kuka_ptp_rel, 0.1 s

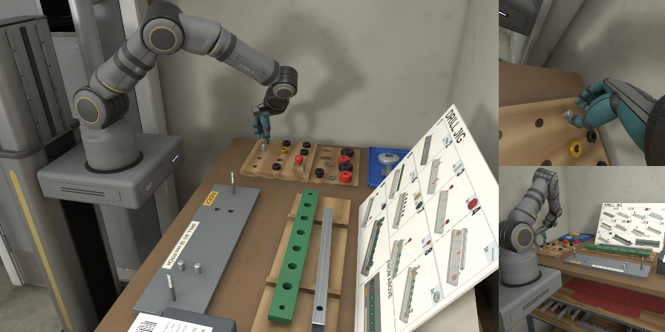R joints 4 41 31 90 17 65 -115, 412 222 60, 0 0 -100, -62 79 0, 22, tips 12 22 105, 20 56 106, 5 57 105. Torso joints 519. Base. Camera 666 -793 534, -25 84 -48, 96 26 -4

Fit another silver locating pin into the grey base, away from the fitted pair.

PTP_REL {A1 -0.07, A2 0.60, A3 -0.12, A4 0.06, A5 -0.15, A6 -0.55, A7 -0.27}
GRIP(22.7)
